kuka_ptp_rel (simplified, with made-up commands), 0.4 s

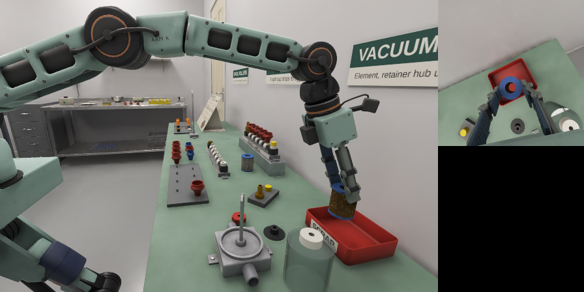R joints 5 64 0 37 0 57 1, 821 -70 143, 37 -4 -93, -10 -100 0, 51. Torso joints 293. Camera 490 -461 366, 12 95 -29, 99 -12 0

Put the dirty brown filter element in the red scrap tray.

PTP_REL {A1 -0.07, A2 1.87, A3 -0.01, A4 -1.84, A5 -0.12, A6 0.11, A7 -0.33}
GRIP(40.3)
